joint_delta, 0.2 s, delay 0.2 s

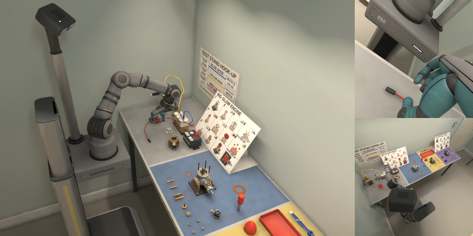R joints -48 45 -52 89 -145 -102 0, 395 89 131, -1 -6 -100, -98 19 0, 16, tips 13 19 91, 14 59 91, 5 37 62. Torso joints 575. Base. Camera -76 -1192 1108, 35 75 -57, 91 -41 2

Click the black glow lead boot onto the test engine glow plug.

R370573507487433516585501t500500500i500500500m500500500 B500500500
